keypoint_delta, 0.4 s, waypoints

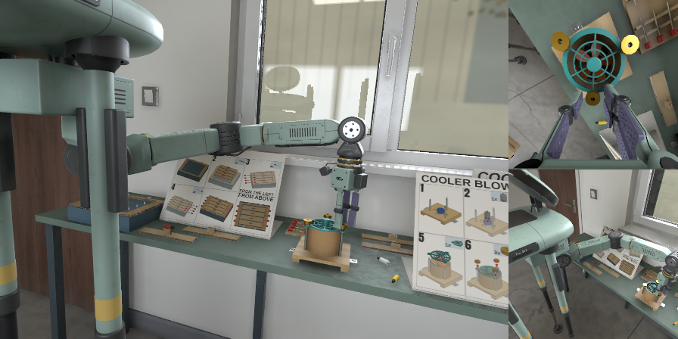R 257 255 792, 0 100 0, 73 0 69, 36. Base. Camera 1114, 1 16 99, 100 -6 0

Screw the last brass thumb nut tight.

R500501500501499499499499500 B500500500
